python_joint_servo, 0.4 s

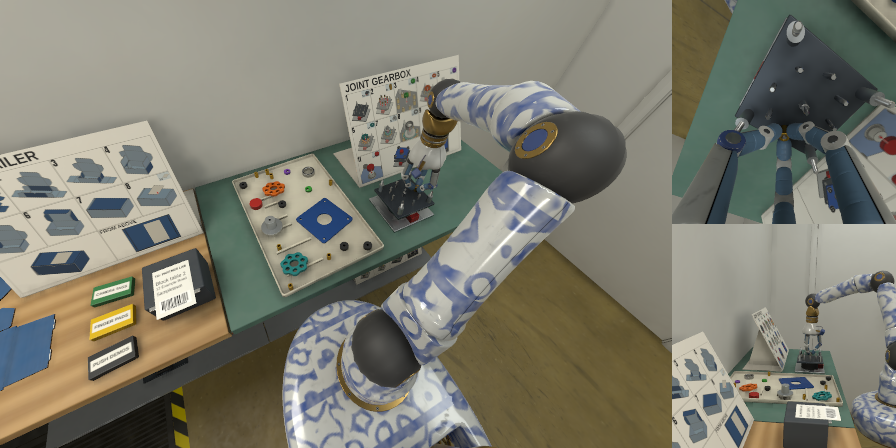R joints -93 -34 -122 96 -31 67 -24, 386 -331 77, 0 0 -100, 100 6 0, 8, tips 0 -11 146, 10 7 146, -11 6 146. Torso joints 447. Base. Camera 6 117 613, 54 -27 -80, -45 -89 0
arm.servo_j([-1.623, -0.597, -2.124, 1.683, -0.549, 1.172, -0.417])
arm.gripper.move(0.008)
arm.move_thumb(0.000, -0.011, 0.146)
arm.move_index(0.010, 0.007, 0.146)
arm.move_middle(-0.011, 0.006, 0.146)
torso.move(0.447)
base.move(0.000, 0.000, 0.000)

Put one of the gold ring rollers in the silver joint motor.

arm.servo_j([-1.624, -0.599, -2.126, 1.687, -0.552, 1.165, -0.415])
arm.gripper.move(0.000)
arm.move_thumb(0.000, -0.008, 0.145)
arm.move_index(0.007, 0.004, 0.144)
arm.move_middle(-0.007, 0.004, 0.144)
